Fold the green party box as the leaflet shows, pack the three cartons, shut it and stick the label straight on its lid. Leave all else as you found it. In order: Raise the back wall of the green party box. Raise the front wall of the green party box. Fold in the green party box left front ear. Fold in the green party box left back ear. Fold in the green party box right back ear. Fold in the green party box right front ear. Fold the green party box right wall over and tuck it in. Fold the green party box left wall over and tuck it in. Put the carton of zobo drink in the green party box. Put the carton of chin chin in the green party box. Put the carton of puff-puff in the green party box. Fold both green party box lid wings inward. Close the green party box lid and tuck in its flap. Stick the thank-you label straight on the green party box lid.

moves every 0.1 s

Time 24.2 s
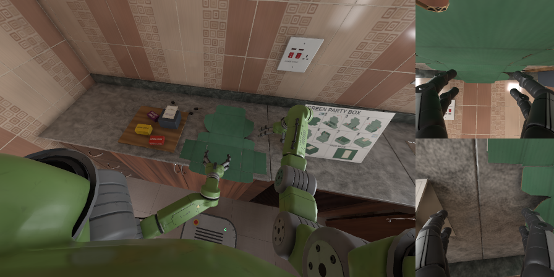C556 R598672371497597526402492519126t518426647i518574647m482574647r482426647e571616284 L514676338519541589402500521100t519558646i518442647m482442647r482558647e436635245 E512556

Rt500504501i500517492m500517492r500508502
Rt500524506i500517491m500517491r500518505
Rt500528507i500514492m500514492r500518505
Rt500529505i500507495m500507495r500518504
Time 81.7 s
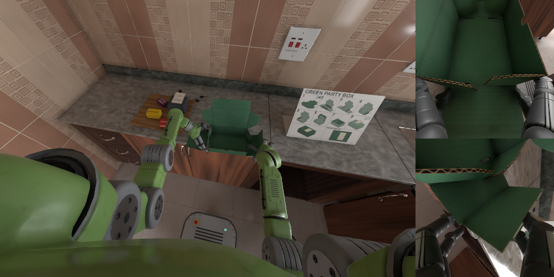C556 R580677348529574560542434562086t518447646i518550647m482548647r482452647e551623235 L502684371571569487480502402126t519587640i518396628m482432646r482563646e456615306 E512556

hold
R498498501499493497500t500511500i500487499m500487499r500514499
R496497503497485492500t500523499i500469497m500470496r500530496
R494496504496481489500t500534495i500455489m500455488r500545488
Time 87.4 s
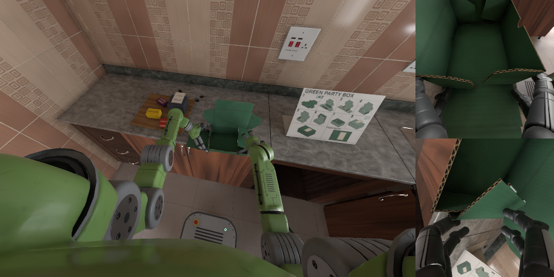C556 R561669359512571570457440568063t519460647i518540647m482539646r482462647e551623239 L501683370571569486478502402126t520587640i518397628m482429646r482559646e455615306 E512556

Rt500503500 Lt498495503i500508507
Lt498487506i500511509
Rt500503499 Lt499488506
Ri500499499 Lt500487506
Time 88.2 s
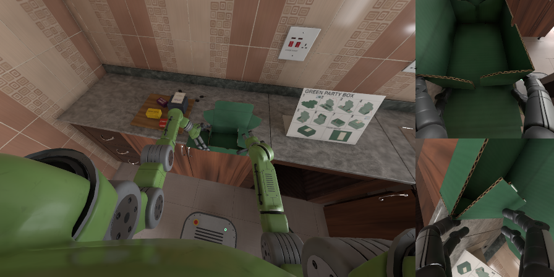C556 R561670359512571570457440568062t519461646i518539646m482539646r482462647e551623238 L502683370571569486478502402126t518570648i518398630m482429646r482559646e455615306 E512556

hold
Rt500502500
hold
hold
R498502502499494494500t500501500i500496500m500496500r500504500
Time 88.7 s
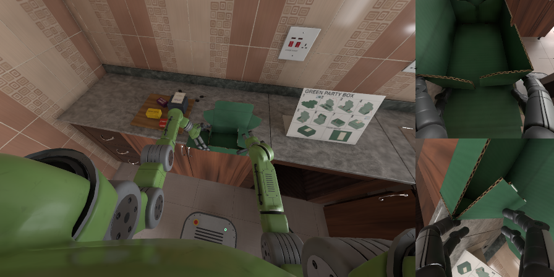C556 R561670359512571570457440568062t518461646i518539646m482538646r482462647e551623238 L502683370571569486478502402126t518570648i518398630m482429646r482559646e455615306 E512556

R496504504498488489500i500490500m500491500r500510500
R496505505498485486500t500499500i500488500m500488500r500512500
R496504505498485485500t500501500i500496500m500497500r500503500
R497504504497485485500t500509499i500492498m500493498r500507498
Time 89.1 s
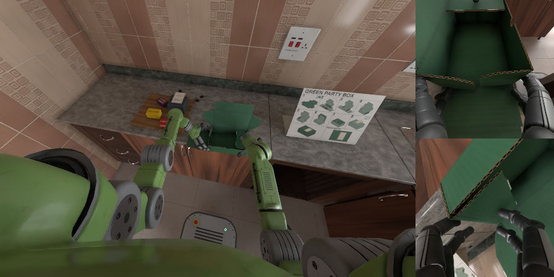C556 R559671361511570570433453557054t518462646i518532646m482530647r482470647e551623240 L502683370571569486478502402126t518569648i518399631m482429646r482559646e455615306 E512556

R497506503497485485500t500509499i500494498r500504498
R498504504497485485500i500494499
R498504503497485485500
R498504503497485485500t500501500
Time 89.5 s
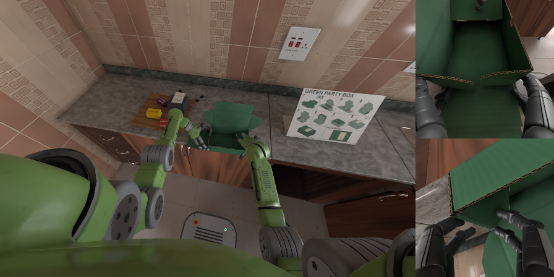C556 R558672363511571570414472542043t518470646i518529645m482525645r482475645e551624242 L502683370571569486478502402126t518569648i518399631m482429646r482559646e455615306 E512556

R499505504498486486500
R500507510498489489500
R502509516498493493500i500498500
R503509519498496495500 L501509495
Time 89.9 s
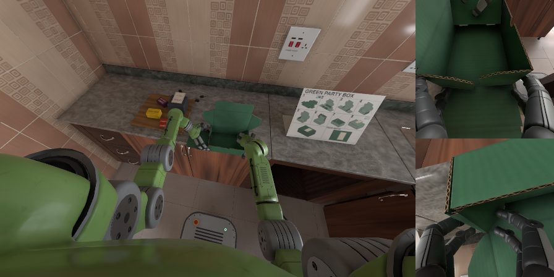C556 R558675367511571570406485530042t518470646i518528645m482525645r482475645e551625246 L502683370571569486478502402126t518569648i518399631m482429646r482559646e456615307 E512556

R503509517498496496500
R501510511497494495500
R500512506496493493500
R499512502496492492500t500505500i500493500m500495500r500505500
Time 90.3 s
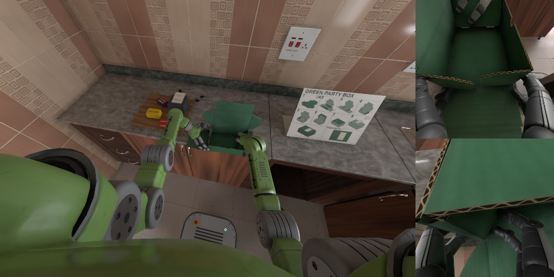C556 R558679372511573567403494522042t518470646i518528645m482525645r482475645e551625253 L502683370571569486478502402126t518569648i518399631m482429646r482559646e456615306 E512556

R498512500497492492500
R499509499498494495500t500505500i500493499r500505500
Rt500505499i500492498m500495499r500507499
Rt500506499i500491498m500493499r500510498
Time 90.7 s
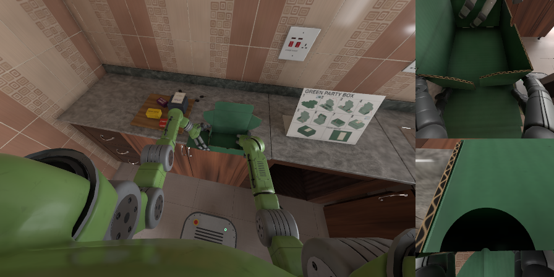C556 R558682371511574566401500516030t518476645i518523645m482519644r482477645e551626254 L502683370571569486478502402126t518569648i518399631m482429646r482559646e456615306 E512556

Rt500499501i500503502m500506502r500497502
Rt500497502
R500500500i500505502m500508502r500495502 L500500500500500500500
Ri500503501
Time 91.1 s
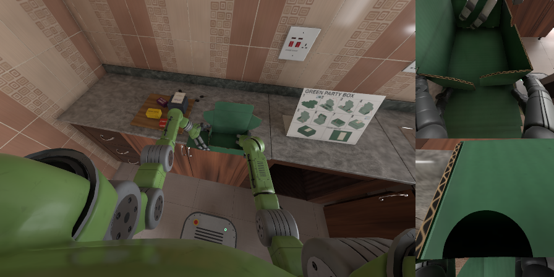C556 R558682371511574566401500516037t518474647i518527647m482525646r482474647e551626253 L501683370572569486479502402126t518570648i518401632m482432647r482560646e455615306 E512556

Rr500500499
Rt500500499r500501499 Li500505504r500497500
Ri500499499
Ri500498499 Lr500496501
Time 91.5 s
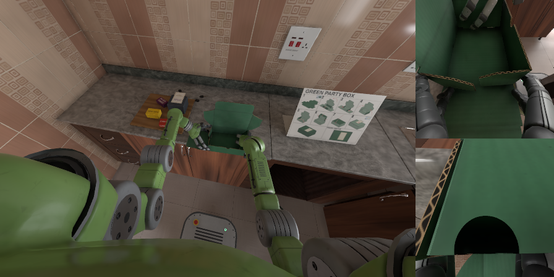C556 R558682371510574566401500516039t518474646i518529647m482525646r482474646e551626253 L502683370571569486479502402126t518569648i518401632m482433647r482560645e455615305 E512556

Ri500497499 L501504496499501501500m500502501r500497501
Ri500496499 L501508494498502502500
Ri500495499 L501510493i501506505m500503501e502504502
R501500499 Li501506505r500498500e502505502
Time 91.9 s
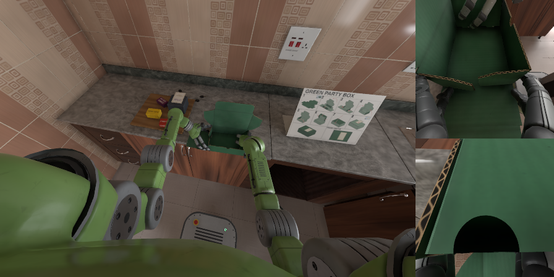C556 R558681371511574566401500516038t518474646i518528647m482525646r482474646e551625253 L502683370571569486478502402126t518568649i518399631m482431647r482558646e456615306 E512556

Ri500494499 Li500509506m500502500r500499500
Li500510507
Ri500494499
Ri500494499 L501510494
